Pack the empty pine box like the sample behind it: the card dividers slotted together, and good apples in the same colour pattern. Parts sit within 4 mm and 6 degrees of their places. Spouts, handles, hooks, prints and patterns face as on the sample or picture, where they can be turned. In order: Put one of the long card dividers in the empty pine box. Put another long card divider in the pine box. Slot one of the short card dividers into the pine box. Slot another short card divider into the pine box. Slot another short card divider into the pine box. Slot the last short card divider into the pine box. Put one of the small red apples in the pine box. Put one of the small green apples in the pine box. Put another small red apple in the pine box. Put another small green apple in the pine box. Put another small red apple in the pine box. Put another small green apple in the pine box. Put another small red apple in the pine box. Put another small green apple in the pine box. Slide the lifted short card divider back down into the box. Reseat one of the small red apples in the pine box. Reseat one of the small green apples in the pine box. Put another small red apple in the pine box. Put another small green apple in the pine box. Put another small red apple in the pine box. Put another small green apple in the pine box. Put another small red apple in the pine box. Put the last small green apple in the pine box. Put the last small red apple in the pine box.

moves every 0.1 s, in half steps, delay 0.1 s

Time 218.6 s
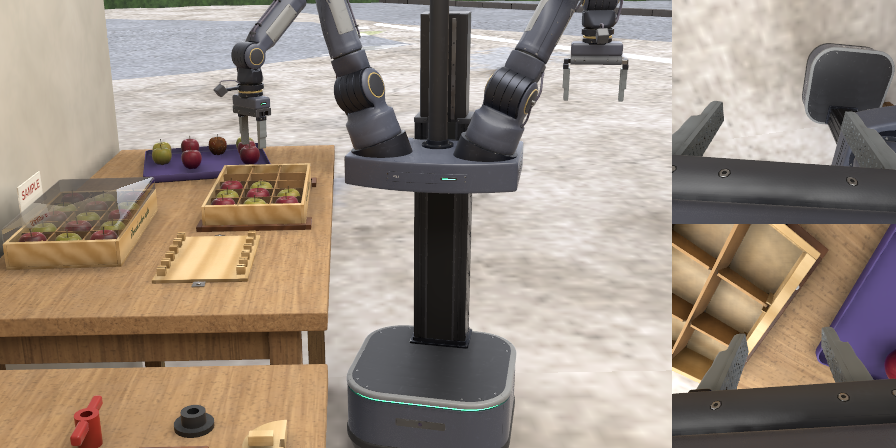C517 R442614796500600499438501578068e487504831 L645580734500600500404500527110e651512811

R481500614500506500500
R483500617500506500500
R482500613502506500500
R482502611502506500500
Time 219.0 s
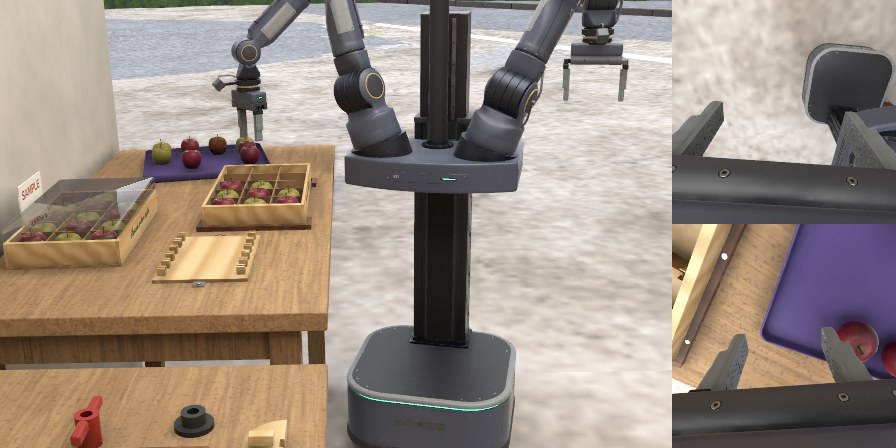C517 R438614819500600499441501581068e493503836 L645580734500600500404500527110e651512811

R484510601502506500500
R485518591
R490524563
R494526538
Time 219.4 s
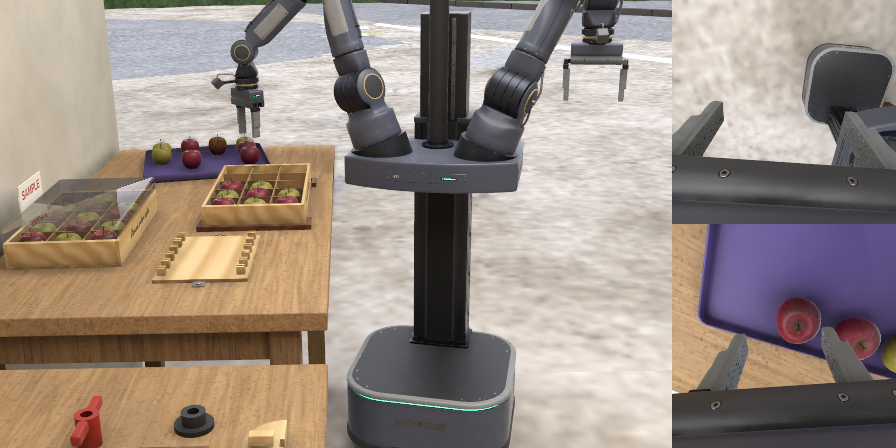C517 R435617839500600499444501583068e491503833 L645580734500600500404500527110e651512811

R497518518
hold
R500500500
hold
hold
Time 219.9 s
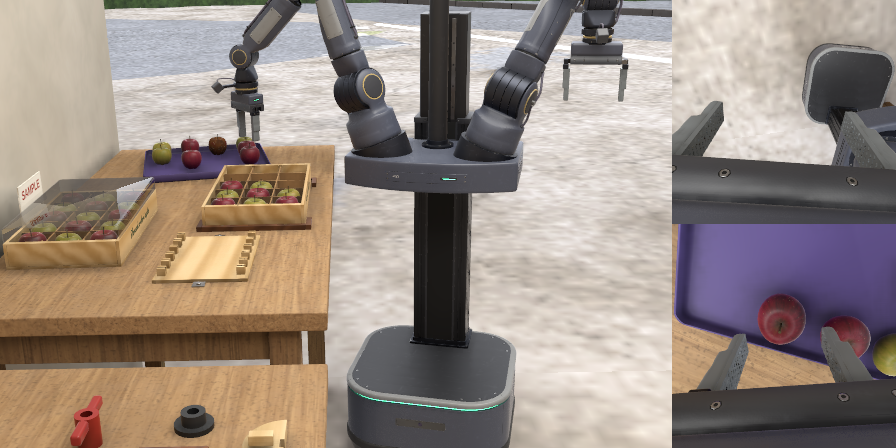C517 R434620842500600500444500583068e486504828 L645580734500600500404500527110e651512811

hold
R500502498
R501502496
hold
hold
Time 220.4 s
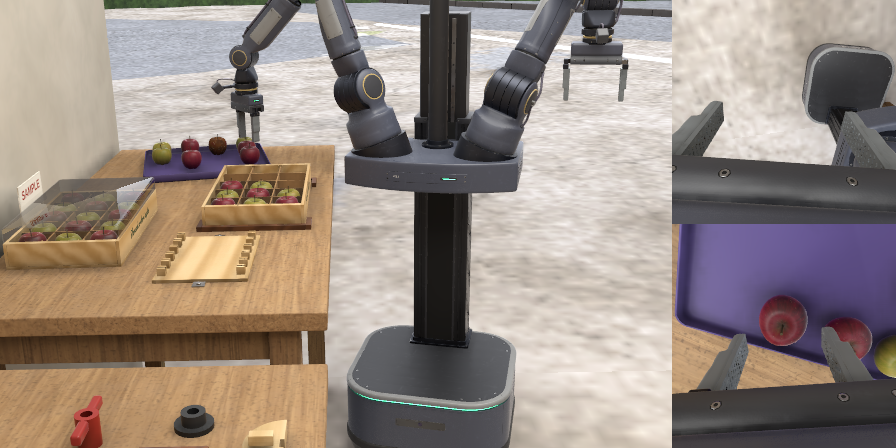C517 R434620842500600500444500583068e485504828 L645580734500600500404500527110e651512811

R500500500
hold
R500508500
R498524500
R498540500
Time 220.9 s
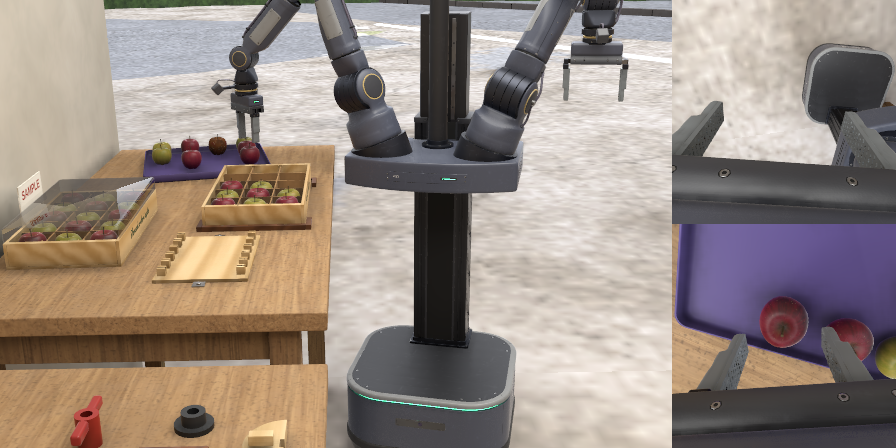C517 R434621841500600500444500583068e485505828 L645580734500600500404500527110e651512811

R498552500
R500550500
R502542500
R502524500
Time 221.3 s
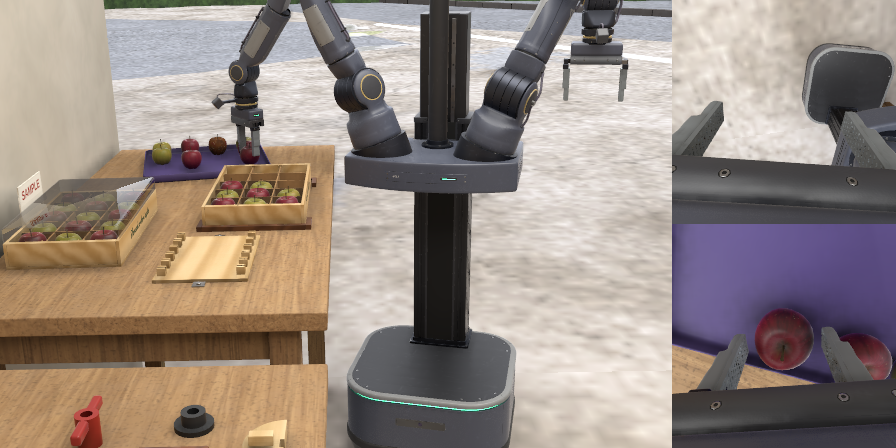C517 R434630841500600500443500583068e474509819 L645580734500600500404500527110e651512811

R502510500
hold
hold
R500500500500500500480
hold
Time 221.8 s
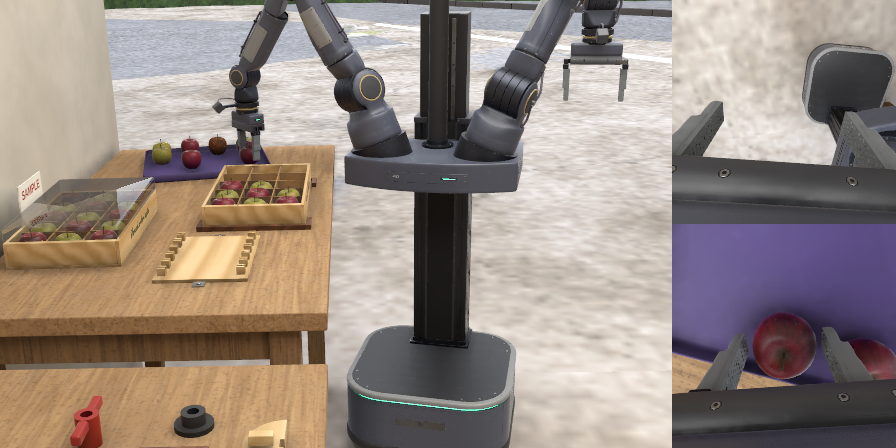C517 R434634841500600500444500583068e471510818 L645580734500600500404500527110e651512811

hold
hold
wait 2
R500498502500500500493
R500498502500500500504
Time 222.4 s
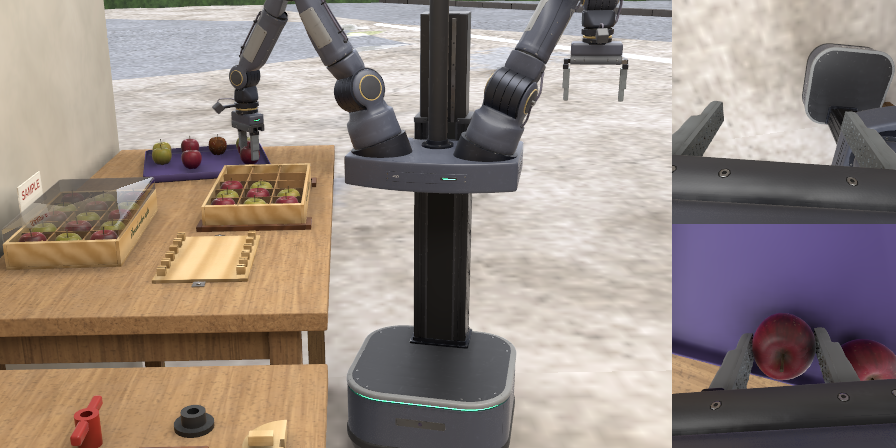C517 R434634841500600500444500583054e471511818 L645580734500600500404500527110e651512811

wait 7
R502498502
hold
hold
hold
R500476498
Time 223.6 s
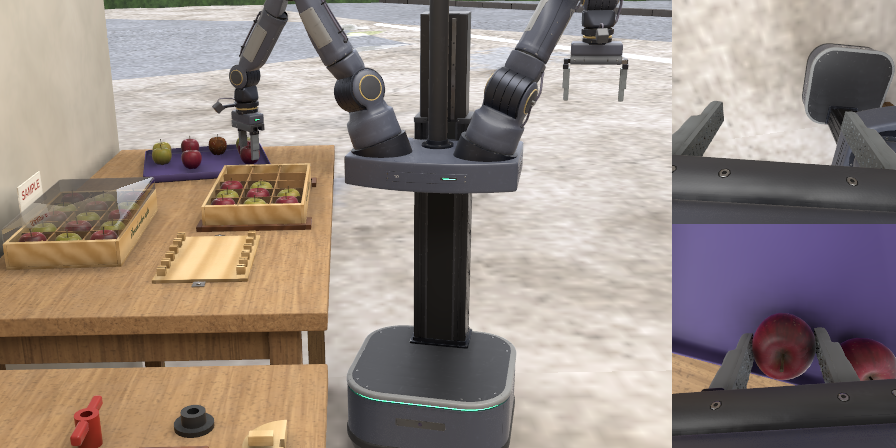C517 R434634842500600500444500583054e471511818 L645580734500600500404500527110e651512811

R503452494
R511438471
R522440443
R530454416500498500500
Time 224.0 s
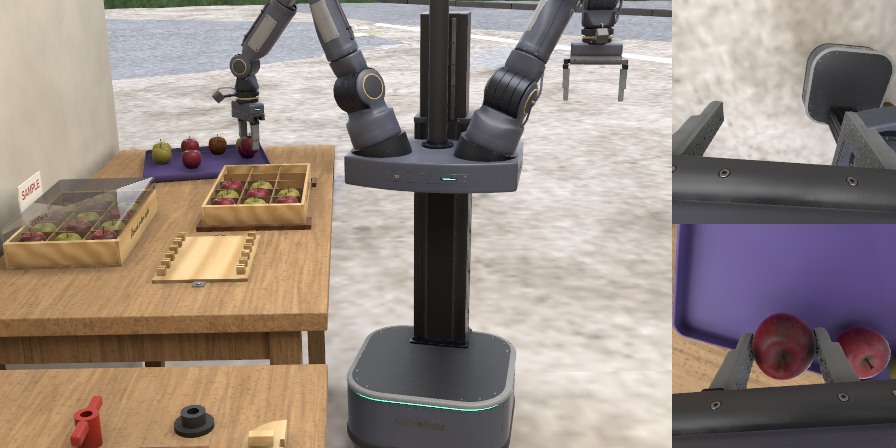C517 R435625838500600500444500583054e480506823 L645580734500600500404500527110e651512811

R534470402500496500500
R535482396500494500500
R536488390500494500500
R538490391498494498500
